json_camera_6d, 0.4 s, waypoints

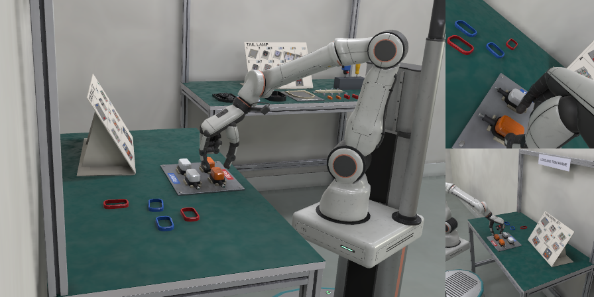R -19 49 1754, -5 94 33, -96 5 -28, 26, tips 21 33 176, 22 99 178, 9 61 103, -14 58 89, -31 55 83. Base. Camera 1459, 4 -95 -31
{"arm": {"position": [-0.019, 0.049, 1.754], "rotation": [0.275, 0.327, -0.904, -0.960, 0.045, -0.276], "gripper": 0.026, "thumb": [0.021, 0.033, 0.176], "index": [0.022, 0.099, 0.178], "middle": [0.009, 0.061, 0.103], "ring": [-0.014, 0.058, 0.089], "little": [-0.031, 0.055, 0.083]}, "base": [0.000, 0.000, 0.000]}

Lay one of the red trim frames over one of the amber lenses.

{"arm": {"position": [-0.036, 0.061, 1.694], "rotation": [0.276, 0.326, -0.904, -0.960, 0.047, -0.276], "gripper": 0.025, "thumb": [0.022, 0.034, 0.176], "index": [0.022, 0.098, 0.178], "middle": [0.008, 0.062, 0.105], "ring": [-0.014, 0.058, 0.092], "little": [-0.030, 0.055, 0.084]}, "base": [0.000, 0.000, 0.000]}
